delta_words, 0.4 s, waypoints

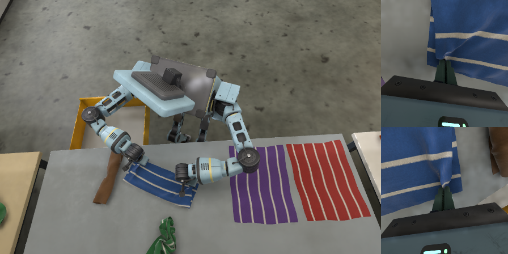R -353 1183 368, -11 99 6, -90 -13 42, 2. L -63 1182 241, 12 99 -5, -91 12 40, 2. Base. Camera 2000, -4 89 45, 100 5 0

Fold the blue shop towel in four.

R down 5 away 4 tipnear 3 tipright 6 open 10 L right 3 down 4 away 3 tipaway 3 tipleft 6 open 15 B500500500
